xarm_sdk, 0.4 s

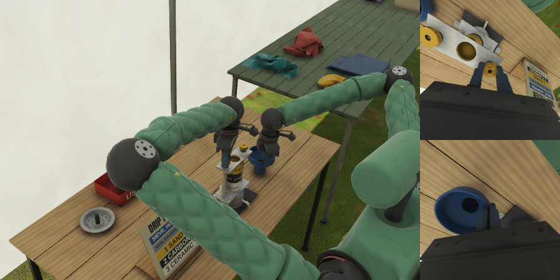R 622 -265 93, 0 0 -100, -85 53 0, 3. L 625 -21 237, 0 1 -100, -46 89 1, 27. Base. Camera -120 862 1169, 55 -59 -59, -71 -70 4
right.set_servo_cartesian([622.4, -265.2, 93.4, -179.9, -0.2, -122.3])
right.set_gripper_position(23)
left.set_servo_cartesian([625.2, -20.9, 237.1, 179.7, 0.1, -152.7])
left.set_gripper_position(209)
base.move(0.0, 0.0, 0.0)

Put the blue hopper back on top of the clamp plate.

right.set_servo_cartesian([622.3, -266.0, 108.7, -179.9, -0.1, -119.2])
right.set_gripper_position(0)
left.set_servo_cartesian([625.5, -21.5, 234.8, 179.6, 0.1, -153.2])
left.set_gripper_position(294)
base.move(0.1, 0.0, 0.0)
